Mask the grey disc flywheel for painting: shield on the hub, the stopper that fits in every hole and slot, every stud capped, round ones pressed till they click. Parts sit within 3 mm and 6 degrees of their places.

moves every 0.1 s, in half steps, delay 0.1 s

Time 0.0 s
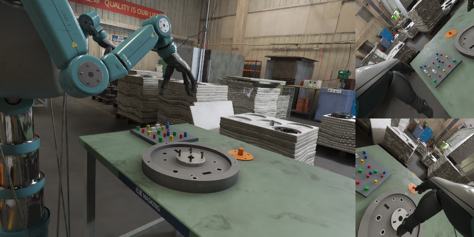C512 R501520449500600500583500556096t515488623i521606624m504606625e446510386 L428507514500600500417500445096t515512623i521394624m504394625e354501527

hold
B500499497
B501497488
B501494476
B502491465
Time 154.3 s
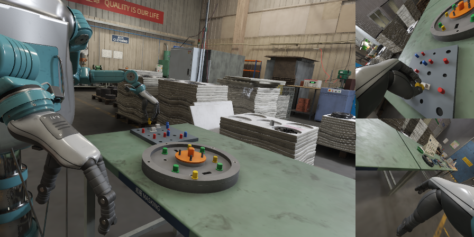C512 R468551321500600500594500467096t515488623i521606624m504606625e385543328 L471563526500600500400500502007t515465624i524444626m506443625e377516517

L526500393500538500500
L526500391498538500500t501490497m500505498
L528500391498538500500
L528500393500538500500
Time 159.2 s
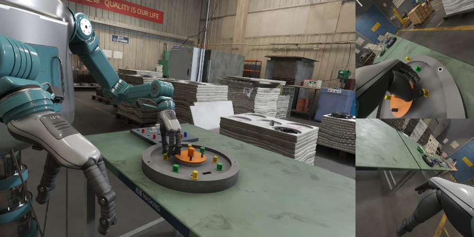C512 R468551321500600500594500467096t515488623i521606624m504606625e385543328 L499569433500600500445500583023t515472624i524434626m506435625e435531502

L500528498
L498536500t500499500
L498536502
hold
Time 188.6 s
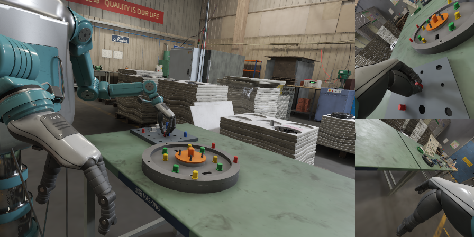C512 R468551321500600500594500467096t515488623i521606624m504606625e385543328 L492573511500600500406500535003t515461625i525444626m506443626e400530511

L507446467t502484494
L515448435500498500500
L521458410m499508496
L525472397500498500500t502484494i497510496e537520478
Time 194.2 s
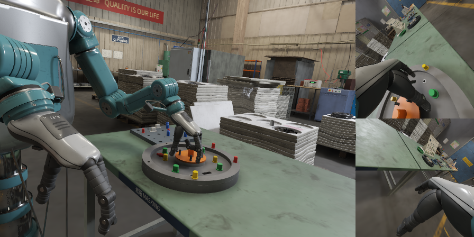C512 R468551321500600500594500467096t515488623i521606624m504606625e385543328 L512565417500600500413500550050t516500626i515413625m506457575e441539474

L476500530498540500500t500497498i500512500
L474500530500540500500t500493499i500512500
L474500530500540500500t500491499i500512500
L474500532500540502500t499489500i500512500
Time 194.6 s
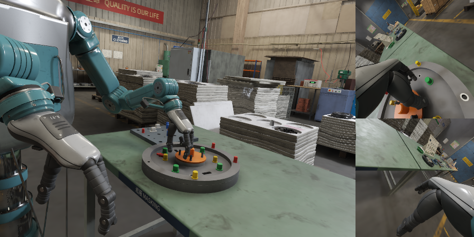C512 R468551321500600500594500467096t515488623i521606624m504606625e385543328 L507565423501600500431500572035t516492624i515428625m506457575e440537485

L476500532500540502500t499489500i499505500
L476500530500540502500t500489500i500504500
L474500530498540500500t500489500
L474500530498540500500t500489500
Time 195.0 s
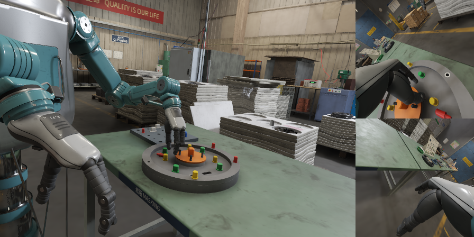C512 R468551321500600500594500467096t515488623i521606624m504606625e385543328 L502565429500600500455500589018t515479624i515436626m506457574e439532495

L474500530500540500500t500499500i500503499
L476500530500540502500t500495499i501507498m500500498
L476500530500540502500t500496500i499500500m500499500
L476500530500540500500t500495499i500502499
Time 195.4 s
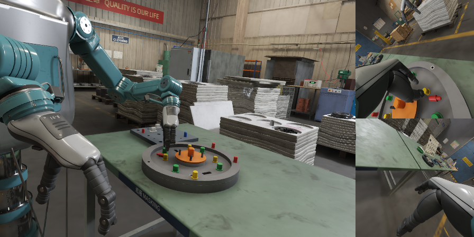C512 R468551321500600500594500467096t515488623i521606624m504606625e385543328 L496565435500600500482500598009t515473624i516441624m506457574e439528502

L474502530500540500500t501491498i501506498m500500498
L474504530500538500500t500501500i500498500m500501500
L480514525500526500500t500497500i500502500m500500499
L485524518t499502501i499494502m500500502
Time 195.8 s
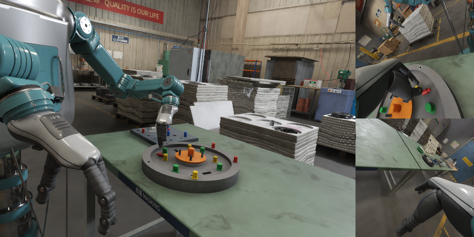C512 R468551321500600500594500467096t515488623i521606624m504606625e385543328 L491566442500600500509500600003t516467623i516442624m506457573e440524506

L492518511t500498500i500501500m500500501
Lt499502501i499496501
L500500500t500501501
hold
hold
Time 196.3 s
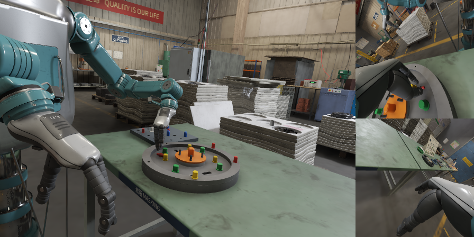C512 R468551321500600500594500467096t515488623i521606624m504606625e385543328 L490569444500600500511500599006t515468625i515439625m506457574e438524508

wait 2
L500510500
L500518500
L500522500
L500522500502500500500
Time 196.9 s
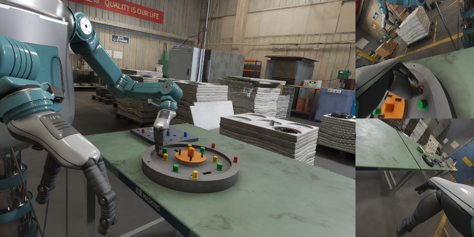C512 R468551321500600500594500467096t515488623i521606624m504606625e385543328 L490571443500600500511500599006t515468625i515438625m506457574e438525507

L500522500
L500520500
L498514500
hold
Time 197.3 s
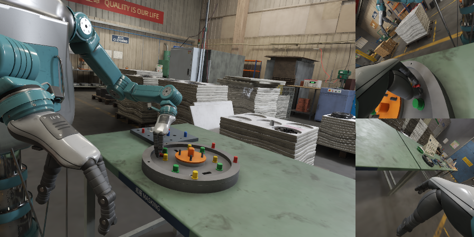C512 R468551321500600500594500467096t515488623i521606624m504606625e385543328 L490575444500600500511500599006t515468625i515438625m506457574e437526506

hold
L500502500
Lt500501499i500499500
Lt500493499i501505500
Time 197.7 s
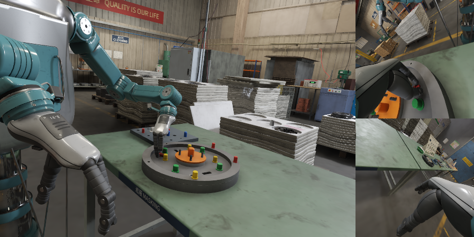C512 R468551321500600500594500467096t515488623i521606624m504606625e385543328 L490575444500600500511500599006t515468625i515438625m506457574e437526506

Lt500494500
Lt500496500
Lt500496500i500506500
Lt500501500
